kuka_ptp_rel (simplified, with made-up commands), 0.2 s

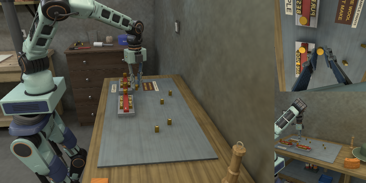R joints 48 45 70 104 -46 66 -74, 505 17 98, 0 1 -100, 92 38 1, 21. Torso joints 416. Base. Camera 460 -929 517, 5 90 -44, 100 -7 -3

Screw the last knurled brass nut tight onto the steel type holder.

PTP_REL {A1 8.36, A2 2.72, A3 5.35, A4 2.84, A5 -3.87, A6 2.40, A7 -23.20}
GRIP(9.7)
